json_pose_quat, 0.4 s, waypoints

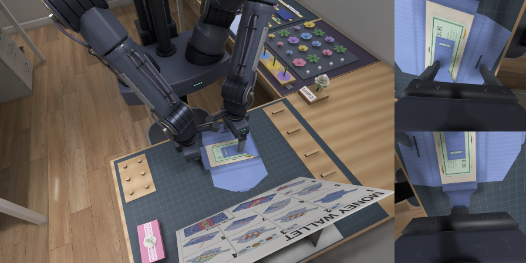R 451 -59 29, 3 17 -99, 98 -17 0, 0. L 430 88 19, 6 0 -100, -100 0 -6, 99. Base. Camera 799 -152 694, -54 16 -82, 38 92 -7
{"right": {"position": [0.451, -0.059, 0.029], "rotation": [0.054, -0.763, -0.640, -0.065], "gripper": 0.000}, "left": {"position": [0.430, 0.088, 0.019], "rotation": [0.020, -0.708, 0.706, -0.022], "gripper": 0.099}, "base": [0.000, 0.000, 0.000]}

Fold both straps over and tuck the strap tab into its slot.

{"right": {"position": [0.452, -0.059, 0.016], "rotation": [0.058, -0.763, -0.640, -0.069]}, "left": {"position": [0.429, 0.090, 0.009], "rotation": [0.006, -0.709, 0.705, -0.009], "gripper": 0.100}}
